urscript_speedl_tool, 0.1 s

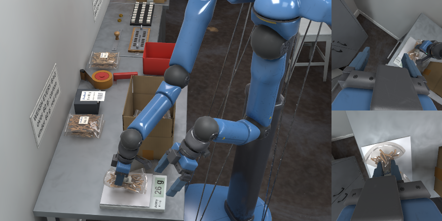R -152 1223 1041, -24 97 1, 8 0 100, 24. L 20 1011 856, -53 82 -21, -37 0 93, 94. Base. Camera 2112, 1 64 77, 100 -2 0

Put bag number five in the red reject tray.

speedl(in_tool([0.035, -0.002, -0.165, 0.00, 0.00, 0.00]), a=5) # right
rq_move(193) # right
speedl(in_tool([0.000, 0.000, 0.000, 0.00, 0.00, 0.00]), a=5) # left
rq_move(0) # left
set_base([0.000, 0.000, 0.00])
